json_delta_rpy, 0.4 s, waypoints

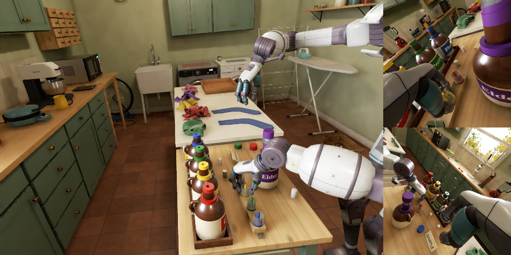R 620 -200 318, 0 0 -100, 87 50 0, 41, tips 22 27 153, 34 89 155, 9 88 154. L 709 88 28, 0 0 -100, -76 65 0, 26, tips 21 -34 153, 34 -80 155, 9 -80 154. Camera 925 804 664, -2 -91 -42, -100 6 -8

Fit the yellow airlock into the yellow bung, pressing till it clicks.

{"right": {"position": {"x": -0.1, "y": -0.1, "z": -0.1}, "thumb": {"thumb_x": 0.0, "thumb_y": -0.3, "thumb_z": -0.1}}, "left": {"position": {"x": 3.3, "y": 0.3, "z": 57.7}, "rotation": {"roll": 0.0, "pitch": 0.0, "yaw": -0.1}, "grip": 0.09, "thumb": {"thumb_x": 3.0, "thumb_y": -27.0, "thumb_z": -8.5}, "index": {"index_x": -2.0, "index_y": 14.0, "index_z": -4.0}, "middle": {"middle_x": -0.6, "middle_y": 10.5, "middle_z": -3.9}}}
